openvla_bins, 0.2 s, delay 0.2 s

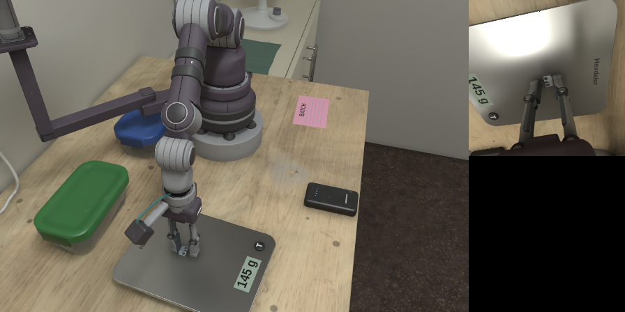R -78 140 649, -2 76 65, -96 -20 21, 17. Camera 1465, 1 -76 -65

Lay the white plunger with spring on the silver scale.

128 128 128 128 128 128 89
